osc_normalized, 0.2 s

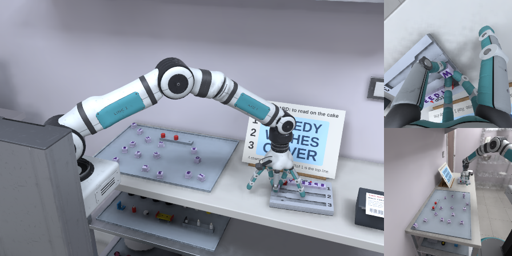R 482 -539 36, 0 0 -100, 99 10 0, 21, tips 0 -19 146, 91 -29 145, 9 14 146, -10 15 146, -92 -29 144. Base. Camera -716 -707 860, 83 34 -45, 37 -93 -2

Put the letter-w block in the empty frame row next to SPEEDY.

[0.000, -0.007, 0.000, 0.000, 0.000, 0.000, 0.70, 0.000, -0.015, 0.003, 0.000, 0.000, 0.000, 0.010, 0.016, 0.002, -0.014, 0.017, 0.001, 0.000, 0.000, 0.000, 0.000, 0.000, 0.000]
